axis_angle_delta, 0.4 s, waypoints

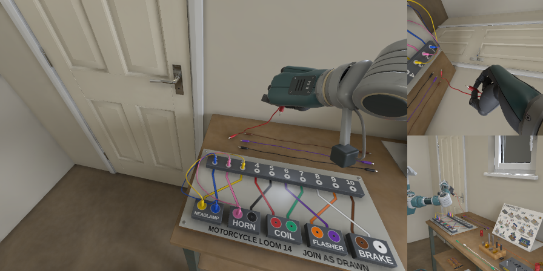R 526 -80 1152, 73 -12 -67, 17 99 1, 0, tips 17 35 106, 19 55 109, 6 45 63, -10 43 56, -22 42 51. Base. Camera 133 16 1390, 70 18 -69, 24 -97 0

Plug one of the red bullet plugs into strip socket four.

position: -0.6 0.7 -7.4; rotation: 0.01 -0.29 0.96 24.5; thumb: 0.1 0.5 -0.3; index: 0.2 -0.6 -0.4; middle: 0.0 0.0 0.0; ring: 0.0 0.0 0.0; little: 0.1 -0.1 0.1
base: 0.0 0.0 0.0
